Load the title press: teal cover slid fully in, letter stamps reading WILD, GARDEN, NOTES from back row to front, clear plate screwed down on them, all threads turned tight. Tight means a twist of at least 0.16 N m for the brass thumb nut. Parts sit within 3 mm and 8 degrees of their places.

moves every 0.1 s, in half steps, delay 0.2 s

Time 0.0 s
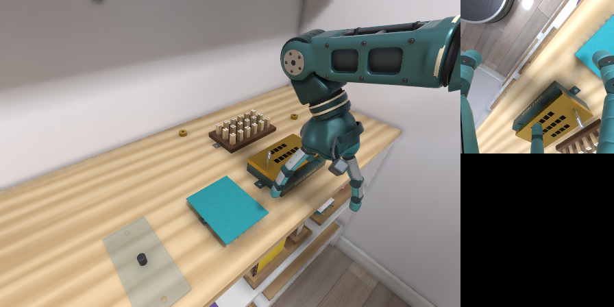C539 R544584335500600500425500566148t500416653i573542653m427542653e570502300

hold
R491500496500494502500
R479502486501486504500
R455504469501472506500
R428504448502458508500
R412506428502444510500
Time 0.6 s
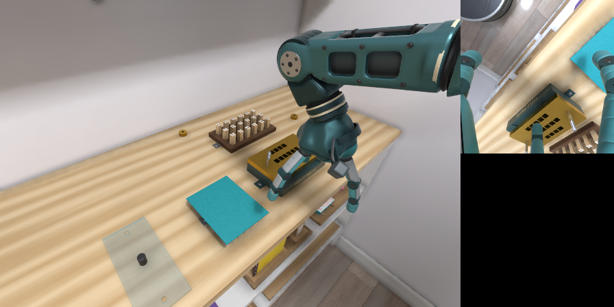C539 R542584334499600500422499562148t500416653i573542653m427542653e570503298

R409506417502438512500
R414504410502436512500
R421502404502436510500
R428500397502434508500
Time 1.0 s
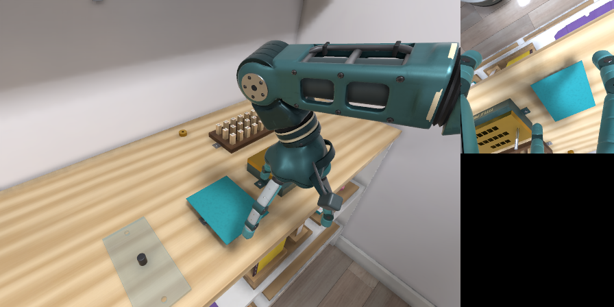C539 R523586318491600499403491524148t500416653i573542653m427542653e563506287

R435498393502436508500
R444498387501434506500
R451498383501434506500
R461496379501434504500
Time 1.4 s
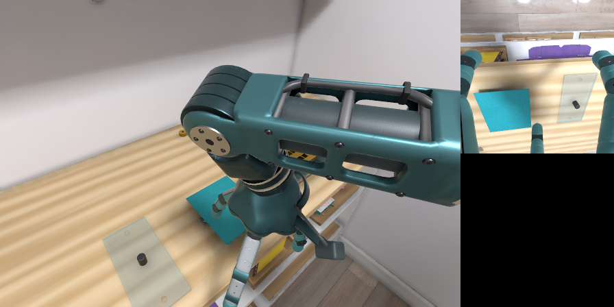C539 R508585296487599495404486477148t500416653i573542653m427542653e559511272

R471496377501432504500
R478494376502430502500
R489494376504432501500
R498490374506430501500
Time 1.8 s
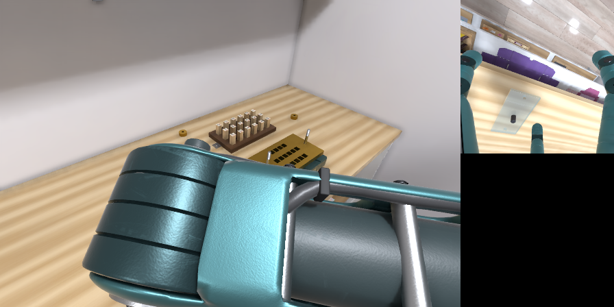C539 R501585274488599490422484439148t500416653i573542653m427542653e559516256

R509490374506428499500
R517488376508428498500
R526486378510428498500
R535484382512428498500
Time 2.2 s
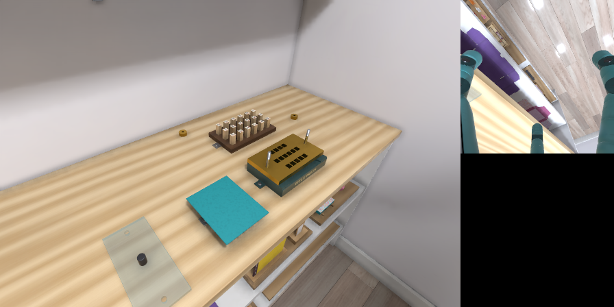C539 R501583244494599490469489406148t500416653i573542653m427542653e563521242

R540484390512430498500
R539486412510442498500
R529488441508460498500
R516494470504478499500
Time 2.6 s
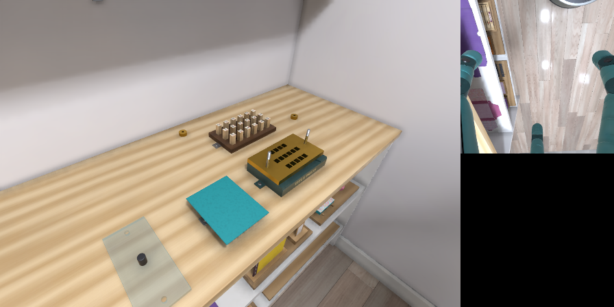C539 R508579221499600497519497402148t500416653i573542653m427542653e572525230

R506498489
hold
hold
B501500499
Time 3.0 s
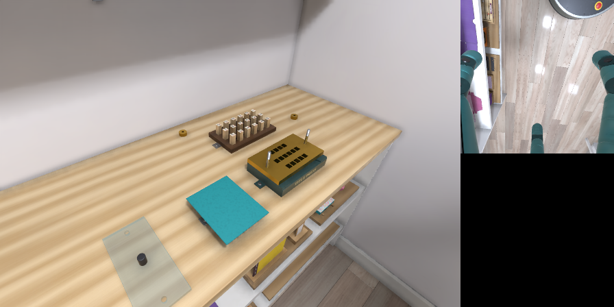C539 R511578215500600500533500406148t500416653i573542653m427542653e576527226

B504500493
B510500481
R499500504 B518499467
B525499454
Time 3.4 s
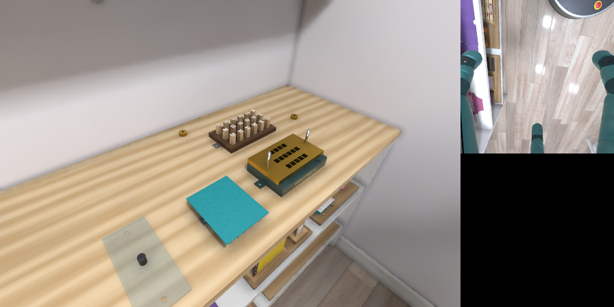C539 R510578217500600500531500405148t500416653i573542653m427542653e576527227

R496502509 B531498445
B536498436
B540497429
B542497424
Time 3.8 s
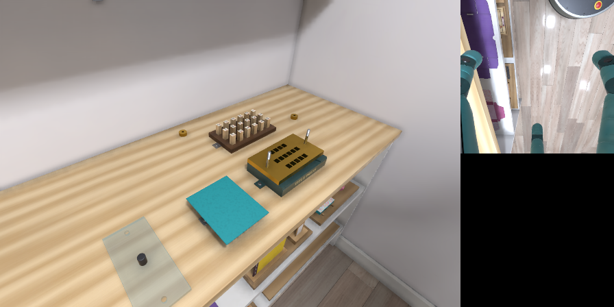C539 R501578242500600500518500402148t500416653i573542653m427542653e569527241

B544497421
B544497421
B543497422
B540497427
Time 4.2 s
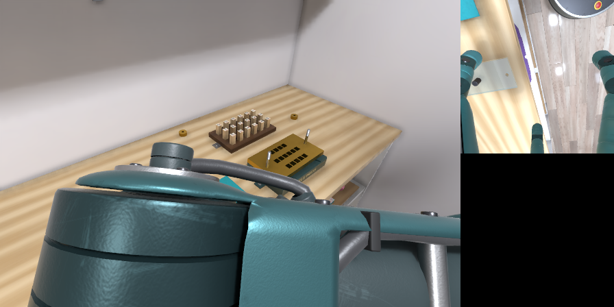C539 R495578278500600500498500400148t500416653i573542653m427542653e560527267

B537497434
B532498443
B527498453
B520499464
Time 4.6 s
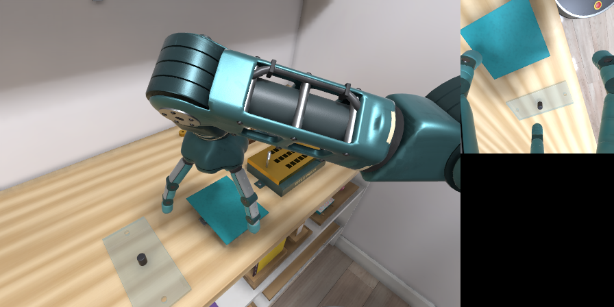C539 R496578319500600500477500403148t500416653i573542653m427542653e558527294

B513499477
B506499490
R498498492 B497499499
B490499503
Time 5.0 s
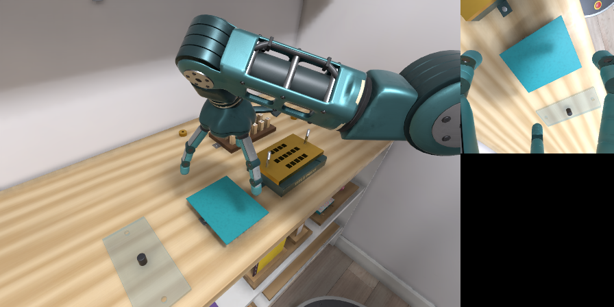C539 R500578341500600499466499406148t500416653i573542653m427542653e558527308

B489499501
hold
hold
hold
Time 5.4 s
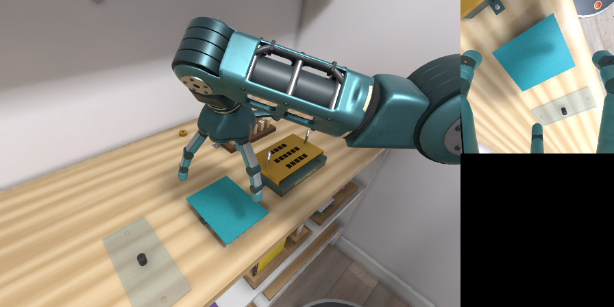C539 R500578335500600500467500406148t500416653i573542653m427542653e558527305

hold
hold
hold
B500500500
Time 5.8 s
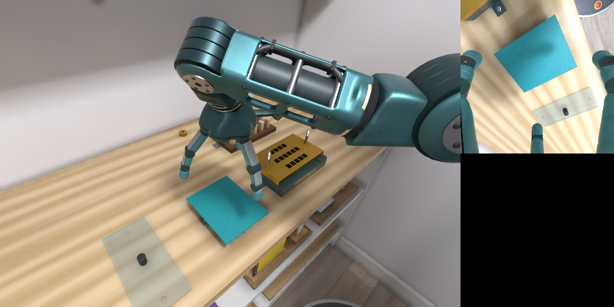C539 R501578337500600500466500406148t500416653i573542653m427542653e559527305

R500506500e500508500
R500524502e500522500
R501540504e500536500
R500552500e500542500
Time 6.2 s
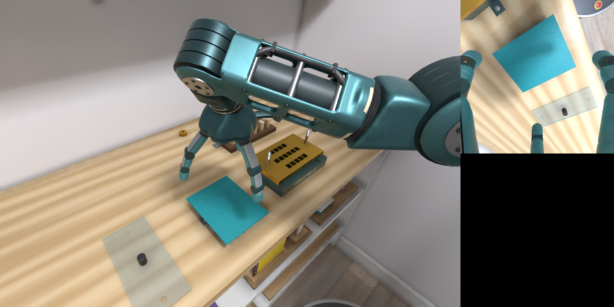C539 R501579336500600500466500406148t500416653i573542653m427542653e559527305

R500550498e500544500
R500546498e500544500
R500542500e500544500
R500534502e500544500
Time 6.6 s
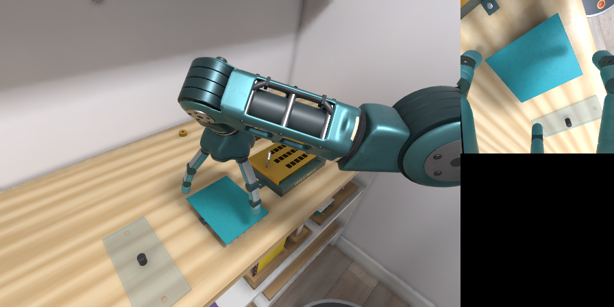C539 R501589336500600500466500406148t500416653i573542653m427542653e559535305

R500518502e500530500
hold
hold
hold
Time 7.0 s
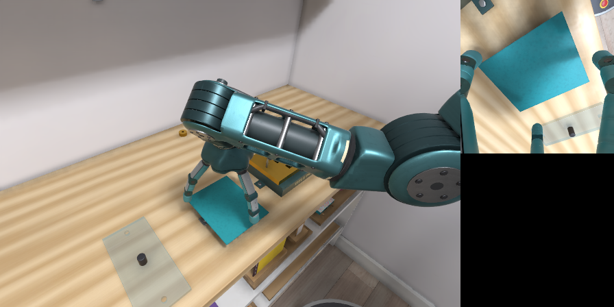C539 R501595337500600500466500406148t500416653i573542653m427542653e559544305

hold
R497500486500498500500
R495500468500494500500
R490500441500488500500
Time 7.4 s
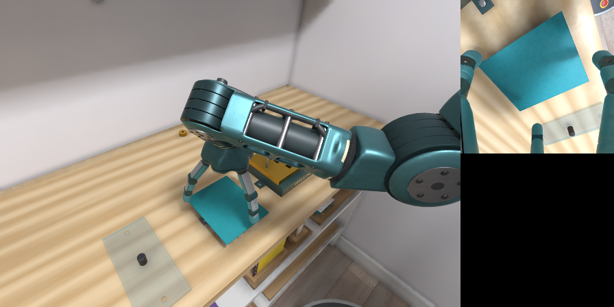C539 R501595336500600500466500406148t500416653i573542653m427542653e559543305

R485500415500484500500
R480500394500480500500
R480500386500478500500
R479500390500478500500
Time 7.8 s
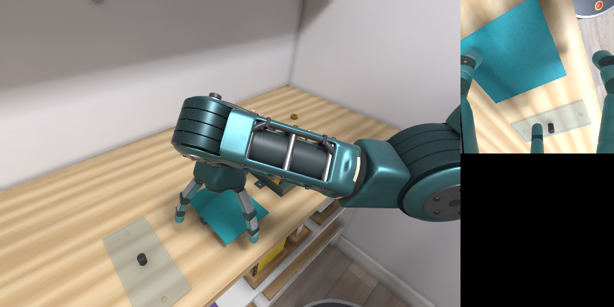C539 R498595325500600500473500404148t500416653i573542653m427542653e559544300

R482500402498480500500
R487500429498486500500
R493500457498492498500
R496500480
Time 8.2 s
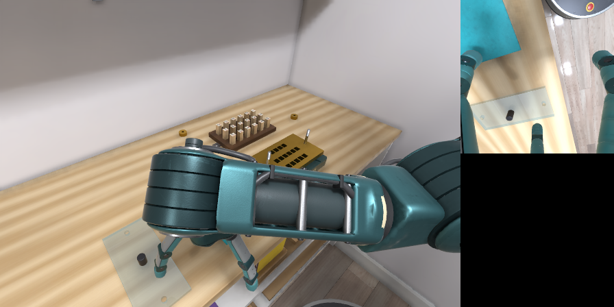C539 R494595301500600500490500401148t500416653i573542653m427542653e558544291

hold
hold
R500500500
B501500499
B507500489
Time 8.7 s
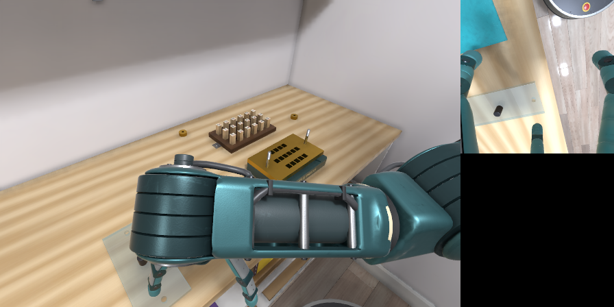C539 R493595297501600500492500400148t500416653i573542653m427542653e557543289

B517500472
R499500506 B526499456
B530499451
B526499459
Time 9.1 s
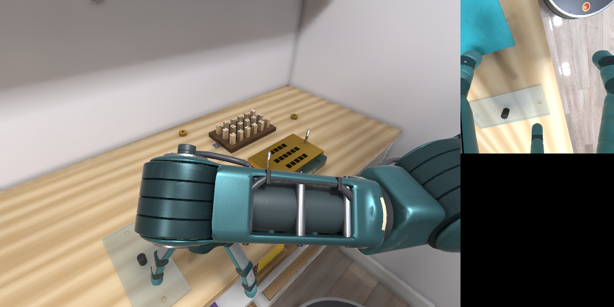C539 R494595303500600500488500401148t500416653i573542653m427542653e557543293

B517500476
B505500487
R501498487 B497500481
B493500465
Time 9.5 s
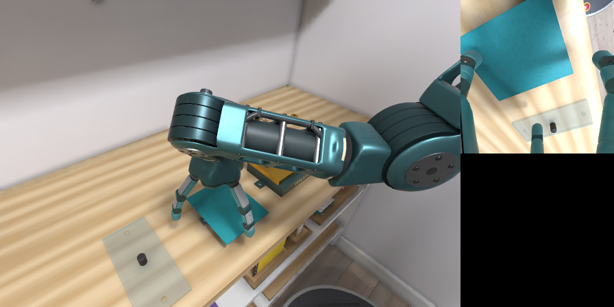C539 R496595328500600499477499403148t500416653i573542653m427542653e558543309

B493500456
B494500464
B497500482
hold
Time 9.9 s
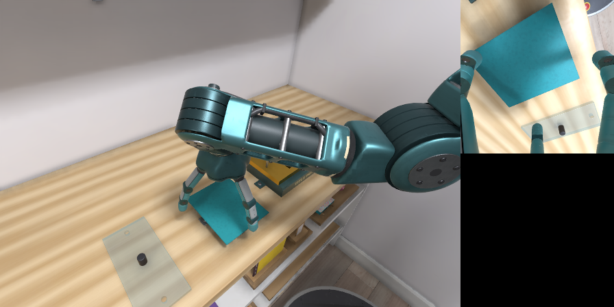C539 R499595332500600500471500404148t500416653i573542653m427542653e560543311

hold
hold
hold
R500500500
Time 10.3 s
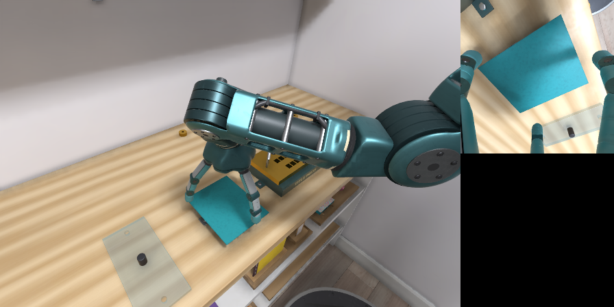C539 R501595336500600499466500406148t500416653i573542653m427542653e561543312

hold
hold
R495500487500496500500
R490500471500492500500
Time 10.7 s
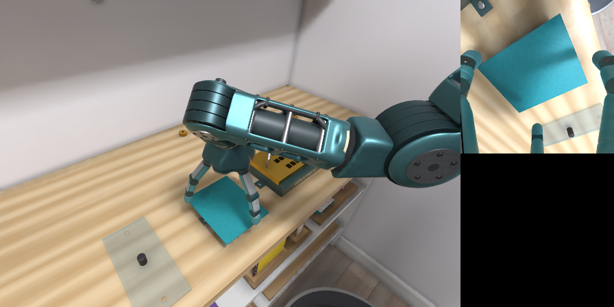C539 R501595336500600499466500406148t500416653i573542653m427542653e560543312

R481500447500484500500
R472500426500476500500
R468500413500472500500
R468500417500474502500
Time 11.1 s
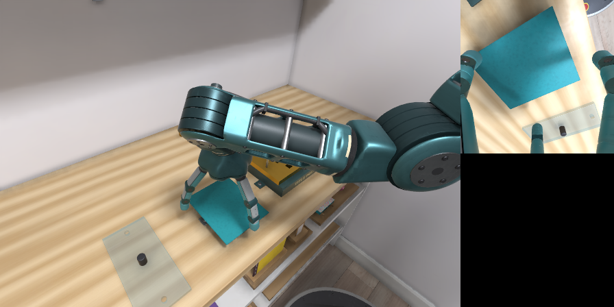C539 R499595330500600500472500404148t500416653i573542653m427542653e560542309

R474498436500480502500
R484500460500488500500
R492500483500494500500
hold
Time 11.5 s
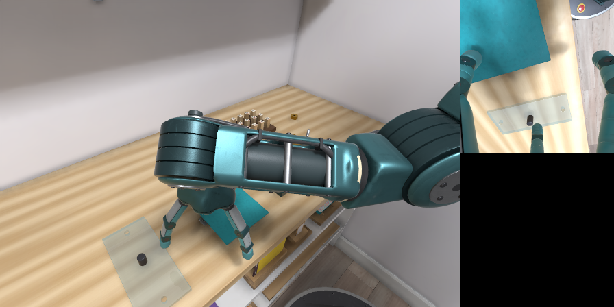C539 R493595314500600500489500401148t500416653i573542653m427542653e557540302

R502500500
hold
hold
hold
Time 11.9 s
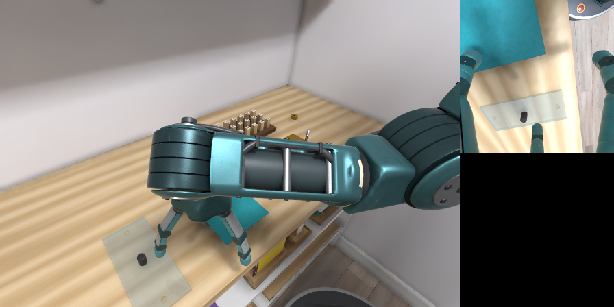C539 R492595312500600501492501400148t500416653i573542653m427542653e556540301

B500500495
B500500481
B500500462
R500498502 B500500448
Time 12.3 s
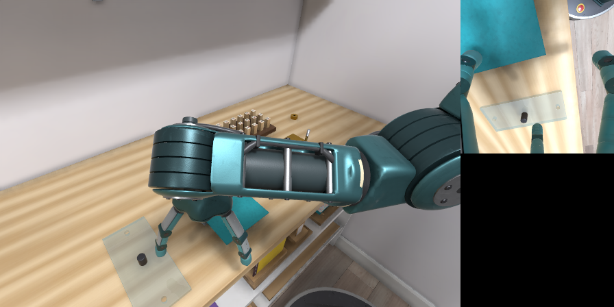C539 R492595313500600500491500400148t500416653i573542653m427542653e556540301

B500500442
R500500502 B500500446
B500500458
B500500478
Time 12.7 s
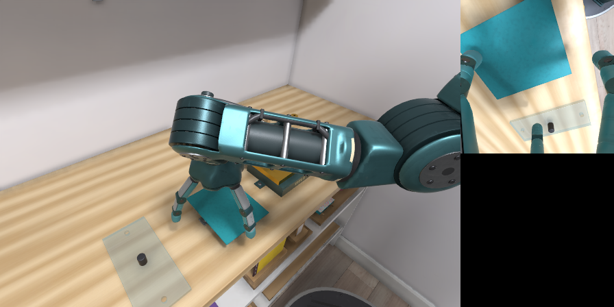C539 R497595329500600500477500403148t500416653i573542653m427542653e559540307

R500500498 B497500488
R499500496 B492500485
R499498496500500500500 B488500478
R500498498 B490500482
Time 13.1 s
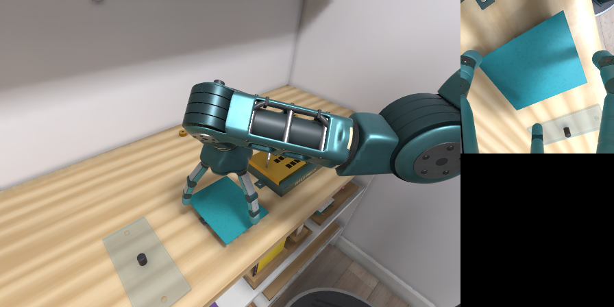C539 R500595336500600500471500404148t500416653i573542653m427542653e560540311

R500500498
hold
hold
hold
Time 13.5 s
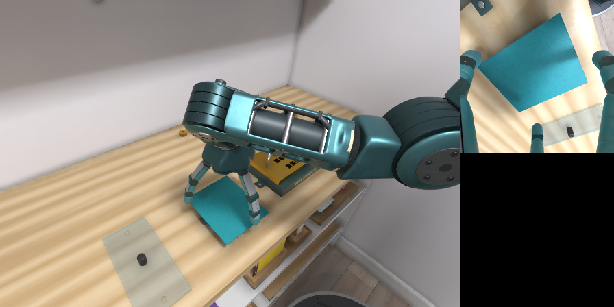C539 R501595336500600500466500406148t500416653i573542653m427542653e560540309

hold
hold
hold
hold
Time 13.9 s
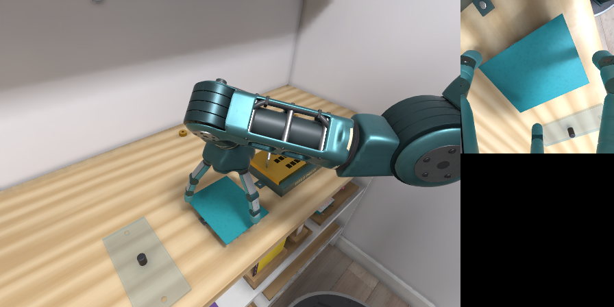C539 R501595337500600500466500406148t500416653i573542653m427542653e560540309

hold
R500518502
R500536502
R500548502
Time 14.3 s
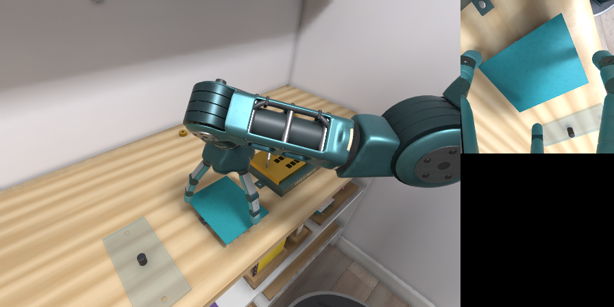C539 R501595336500600500466500406148t500416653i573542653m427542653e560540309

R500548500
R500540500
R500528500
hold
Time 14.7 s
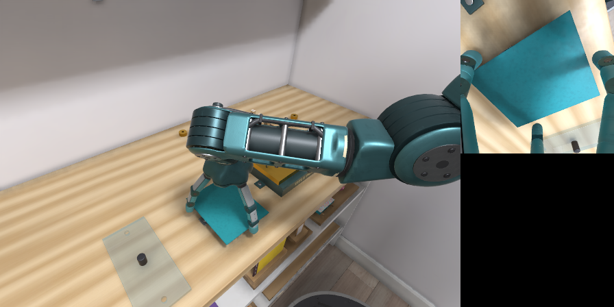C539 R501605337500600500466500406148t500416653i573542653m427542653e560540309

R502504500
hold
hold
Rt500503500i498499500m502499500
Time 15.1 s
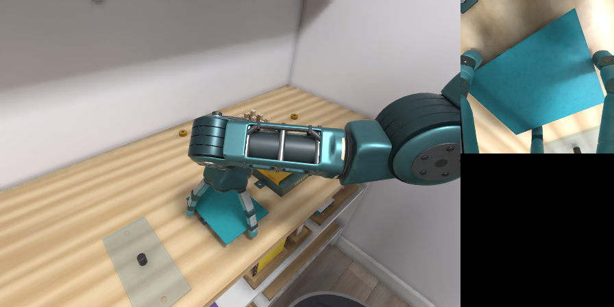C539 R501608337500600500466500406148t500416653i573542653m427542653e559539309

Rt500505500i496498500m504498500
Ri496498500m504498500
Rt500504500i496498500m504498500
Rt500499500i499500500m501500500
Rt500503501i495497502m505497502
Rt500507502i490494503m510494503
Rt500510503i488493504m513492504
Ri490494503
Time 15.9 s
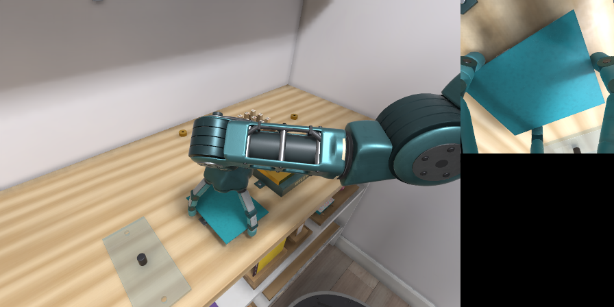C539 R501608337500600500466500406143t500419652i569540653m431540652e560539309

Rt500511502i493496501m513492503
R500498500i496497501m513492503
R500494500t500510502m512491503
R500488500i496497501m512491503
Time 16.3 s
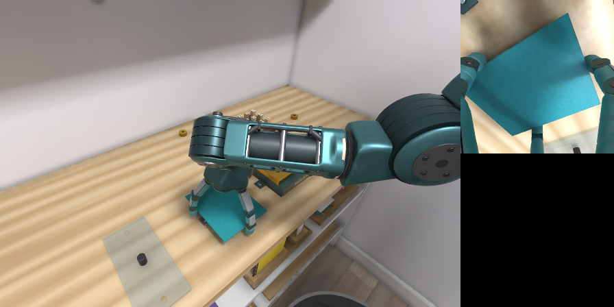C539 R501608337500600500466500406136t500421653i563536655m433539653e560539309

R502480498i495497501m512491503
R509476494m511490503
R529484482t499510502i496497501m511490503
R551494469t499510502i496497500m511490502
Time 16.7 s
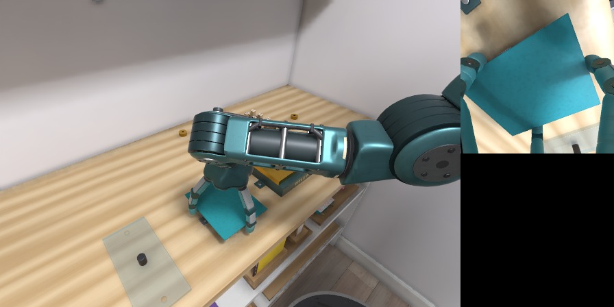C539 R501605337500600500466500406136t500421653i563536655m433539653e560540309

R571500457t499510502i496497500m511489502
R582500450t499510502i496497501m511489503
R590500451t499510502i496497501m510488503
R594500462t499510502i497497501m510488503
